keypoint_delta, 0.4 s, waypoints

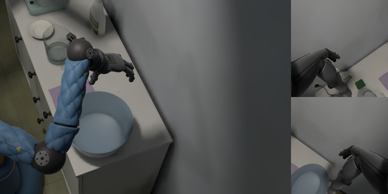R 25 1152 779, 0 100 0, 91 0 41, 96, tips 17 -13 122, 29 106 124, 6 107 125, -18 107 121. L -113 1146 1159, 0 100 0, -91 0 -41, 96, tips 17 13 122, 29 -106 123, 6 -107 125, -18 -107 121. Camera 1592, 10 85 52, 99 -12 0

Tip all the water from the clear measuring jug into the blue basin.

R500500500510500504491500496t548542495i502520488m500517495r499508497 L500500499
